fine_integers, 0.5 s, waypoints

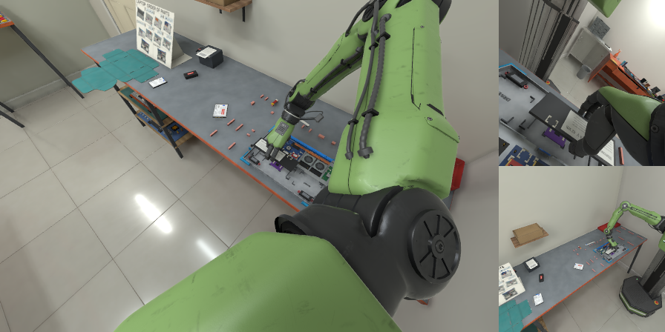R 385 -333 77, 6 4 -100, -31 95 2, 50, tips 15 13 125, 24 78 125, 5 78 125, -10 43 56. Base. Camera 108 -36 630, 44 -27 -86, -53 -85 0
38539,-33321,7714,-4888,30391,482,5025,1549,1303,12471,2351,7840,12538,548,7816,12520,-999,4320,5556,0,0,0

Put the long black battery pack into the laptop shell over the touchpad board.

38634,-33329,4851,-4857,30402,486,3527,1575,2708,12302,2363,7210,12523,617,7085,12434,-996,4276,5595,2,0,3
